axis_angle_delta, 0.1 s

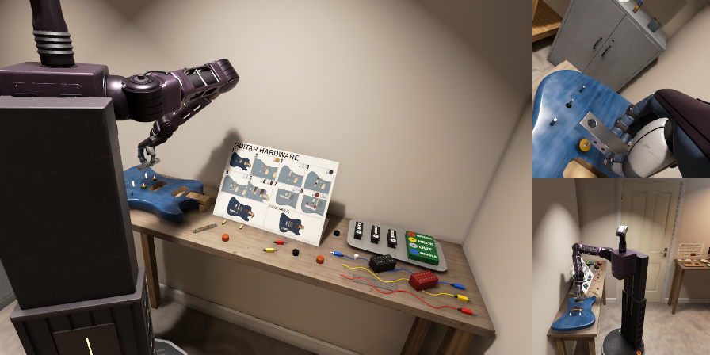R 411 -117 169, 0 0 -100, 60 80 0, 13, tips 12 25 104, 20 52 105, 5 51 106, -9 36 47, -18 35 43. Base. Camera -724 -248 657, 86 -27 -44, -26 -96 7

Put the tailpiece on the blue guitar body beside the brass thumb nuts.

position: 0.0 -0.1 0.0; rotation: 0.73 -0.62 -0.28 0.1; gripper: 0.0; thumb: 0.0 1.2 -0.4; index: -0.1 -0.6 -0.2; middle: 0.0 -0.7 -0.3; ring: 0.0 0.0 0.0; little: 0.0 0.0 0.0
base: 0.0 0.0 3.2
